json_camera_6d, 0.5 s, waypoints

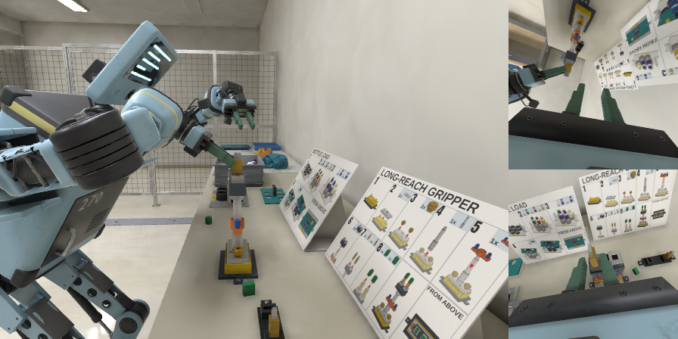R -63 -24 737, 81 56 17, 7 19 -98, 25. L -26 -147 939, 29 71 -64, 93 -6 36, 31. Base. Camera 407, 1 -98 -20
{"right": {"position": [-0.063, -0.024, 0.737], "rotation": [0.585, -0.803, -0.115, 0.072, 0.193, -0.979], "gripper": 0.025}, "left": {"position": [-0.026, -0.147, 0.939], "rotation": [-0.221, 0.698, 0.682, 0.930, -0.061, 0.363], "gripper": 0.031}, "base": [0.000, 0.000, 0.000]}

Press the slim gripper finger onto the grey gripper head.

{"right": {"position": [-0.088, -0.041, 0.731], "rotation": [0.587, -0.802, -0.116, 0.071, 0.193, -0.979], "gripper": 0.025}, "left": {"position": [-0.026, -0.147, 0.939], "rotation": [-0.221, 0.698, 0.682, 0.930, -0.061, 0.363], "gripper": 0.031}, "base": [0.000, 0.000, 0.000]}
